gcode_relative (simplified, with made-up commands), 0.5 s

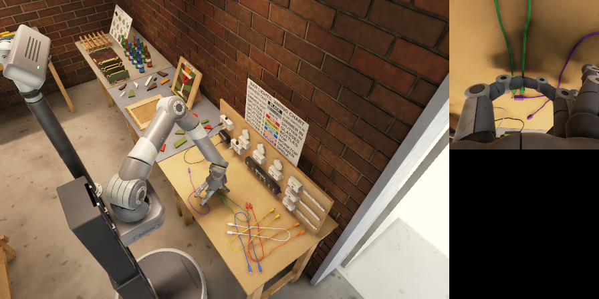R 513 111 872, 0 17 -99, -100 -5 -1, 0, tips 0 -13 159, 30 114 165, 0 6 161, -30 112 167. Base. Camera 19 -713 2280, 38 56 -74, 83 -56 0

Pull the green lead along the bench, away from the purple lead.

G91 G1 X0.1 Y-0.2 Z19.3
M100 (thumb) 0.0 -6.6 5.5
M100 (index) 0.0 -12.5 7.5
M100 (middle) 0.0 10.8 9.3
M100 (ring) 0.0 -9.8 5.5
